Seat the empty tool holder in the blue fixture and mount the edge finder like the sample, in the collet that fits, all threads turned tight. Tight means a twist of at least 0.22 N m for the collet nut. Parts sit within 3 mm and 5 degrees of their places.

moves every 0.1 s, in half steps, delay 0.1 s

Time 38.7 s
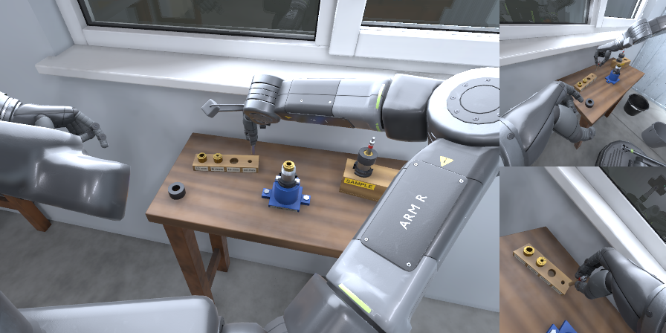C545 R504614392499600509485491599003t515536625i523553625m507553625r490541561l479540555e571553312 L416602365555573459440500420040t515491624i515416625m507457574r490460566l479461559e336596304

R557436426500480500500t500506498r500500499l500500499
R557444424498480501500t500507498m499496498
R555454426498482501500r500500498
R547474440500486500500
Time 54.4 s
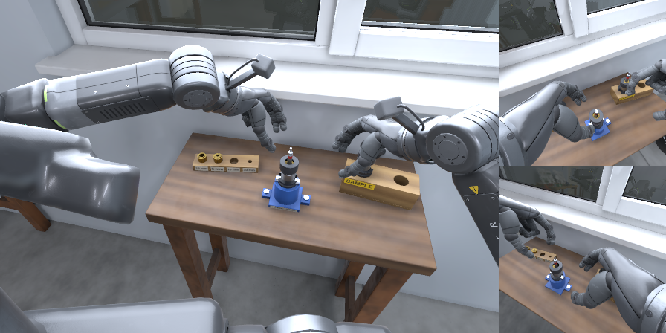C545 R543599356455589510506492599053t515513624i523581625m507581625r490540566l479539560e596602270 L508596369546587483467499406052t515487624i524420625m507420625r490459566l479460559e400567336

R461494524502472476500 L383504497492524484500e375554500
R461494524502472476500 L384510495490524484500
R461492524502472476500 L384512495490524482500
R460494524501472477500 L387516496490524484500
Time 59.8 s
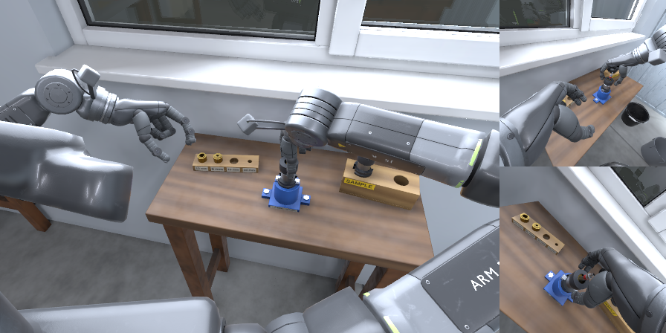C545 R522616370500600500484500599049t515515624i524578626m506578626r490540565l479539558e588568295 L463601367555573459440500420052t515487624i524420625m507420625r490459566l478461560e358592327

R499496498502438499500l500500501e511530490
R499496498500464500500t500505500i500494500m500494500
Rt500504500i500494499m500499499
R499498498500496500500t500499500i500498499m501499499
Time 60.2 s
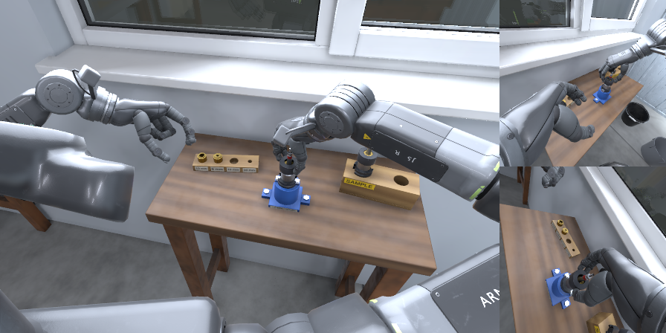C545 R522616370500600500449500586038t515519624i524572626m506572626r490540566l479539560e589572293 L463601367555573459440500420052t515487624i524420625m507420625r490459566l478461560e358592327

Rt500504499i500497499m500497499
Rt501509499i499495499m500495499r500500498l500500498
Rt501512498i499493499m500494499r500500497l501500497
R497498497500510500500r500500497
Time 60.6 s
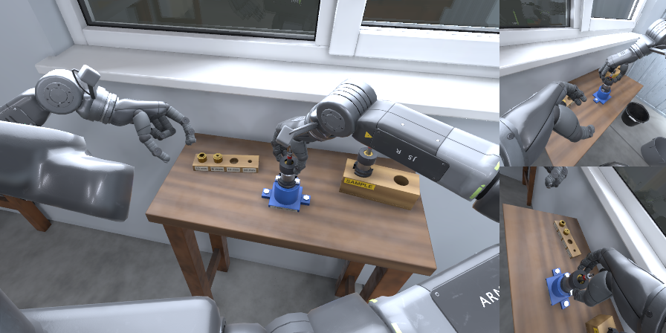C545 R522616370500600500448500585036t515521624i524572625m506572625r490540564l479539558e589572293 L463601367555573459440500420052t515487624i524420625m507420625r490459566l478461560e358592327

R497498497500530500500i499492499m500494499r500500497l501501497
R499498496500554500500r500500497
R499498496499576498500t502509499i499493499r500500497l500500498
R497498497499590498500t502510498m500493498r500500497l500500498e469454540
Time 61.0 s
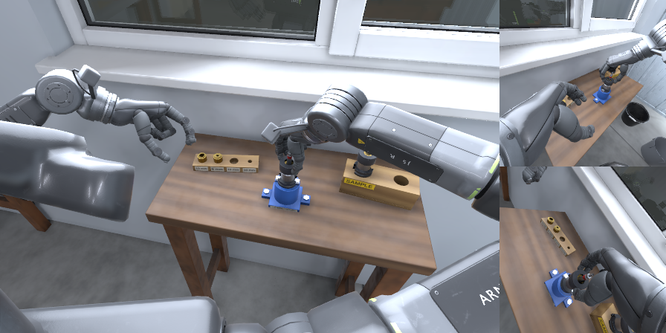C545 R522616370500600500480500598036t514521624i524572626m506572626r490540561l479540555e588568295 L463601367555573459440500420052t515487624i524420625m507420625r490459566l478461560e358592327

R497498497499600498500l500500498
R497498497500606500500r500501498l500501498
R497498497500610500500t503511498r500501498l500501498
R497498499499610498500e415440575
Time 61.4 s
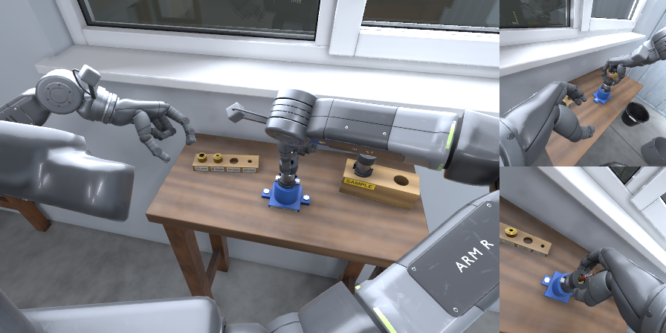C545 R522616370499600500551501586036t514521624i524571626m507571625r491540558l479540552e576555306 L463601367555573459440500420052t515487624i524420625m507420625r490459566l478461560e358592327

R497498499499610498500
R497498499499608498500m499494498r499501499l500501499
R497498499499608498500e424482562
R497498499497602499500t502508499i499496499m500496499r500501500
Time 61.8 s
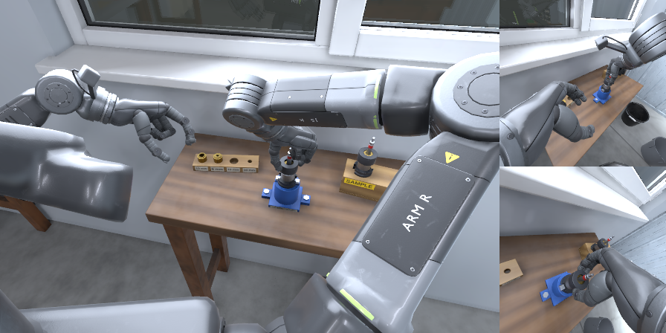C545 R522616370500600500596500526036t515520624i524571626m506571625r490541556l478541551e559547319 L463601367555573459440500420052t515487624i524420625m507420625r490459566l478461560e358592327

R497498499498586501500t501502500i500499500m501499500r501500500l500499500
R497498499500556500500t500499500i500501500m501501500r501499501
R499498498500510500500t500499500i500501500m500501500
R499498496500464500500t500498500i500502500m500502500e518504490
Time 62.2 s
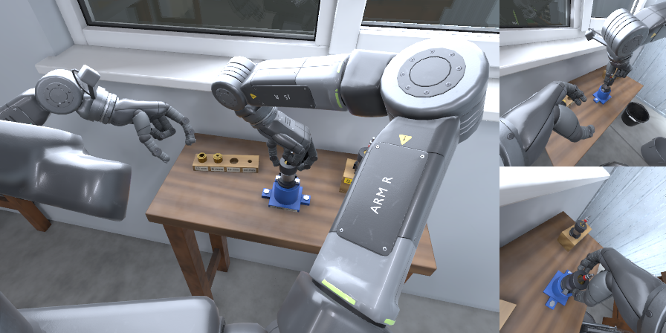C545 R522616370500600500599500487039t514519624i524572626m507573626r491540557l478541551e553547324 L463601367555573459440500420052t515487624i524420625m507420625r490459566l478461560e358592327

R499498496500426500500t500498500i500503500m500502500
R499498498500404500500t500495500i500506500m500506500r499500502l501500501
R499496498500394500500t501498500r499500504l501499505e569516449
R499498498498392501500m500503500r500499504l500499504
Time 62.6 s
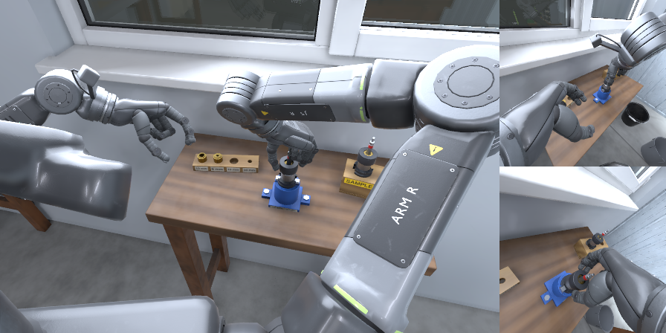C545 R522616370500600500588500547048t514515624i524578626m507578626r490540559l479540553e563548316 L463601366555573459440500420052t515487624i524420625m507420625r490459566l478461560e358592327

R499498498498392501500r500501504
R499498498501392502500r500501503l500500502e584556430
R499498496501392502500r499501503
R501498496500394500500
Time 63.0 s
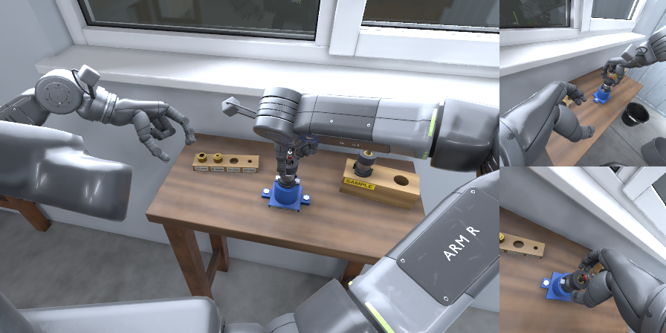C545 R522616370500600499530501595048t515515624i524579626m507578626r490541564l478539556e580559303 L463601367555573459440500420052t515487624i524420625m507420625r490459566l478461560e358592327

R499498498502398499500r500500502l500500502e551566445
R500498500503404501500t500502500i500497500m500498500l500500503
R500498500501418502500t500505500i500494500m500494500
R499496498500436500500
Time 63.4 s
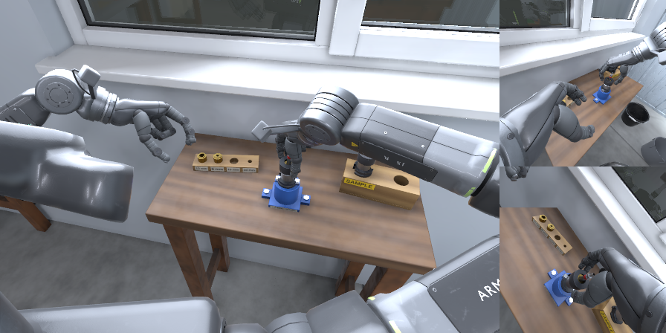C545 R522616370500600500465500594044t515517624i524576626m507576626r490541566l478539559e589570294 L463601367555573459440500420052t515487624i524420625m507420625r490459566l478461560e358592327

R497496499500460500500t500504500i500494500m500494500
Rt500504500i500494500m500494500
Rt500501500i500498500m500499500
R499498496500500500500t500505499i500498499m500498499l501500499
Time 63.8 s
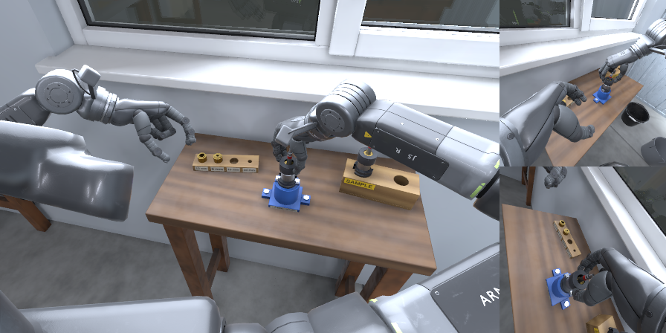C545 R522616370500600500449500586037t515520624i524572626m506572626r490541566l478539560e589571293 L463601367555573459440500420052t515487624i524420625m507420625r490459566l478461560e358592327

Rt500510498i499496498m500496498r500500497l501500497
Rt500512498i499494499m500495498
Rt500510498i499494499m500494498r500500497
Rt500511498i499493499m500493498r500500497l500500498
R499498498500516500500l501500498
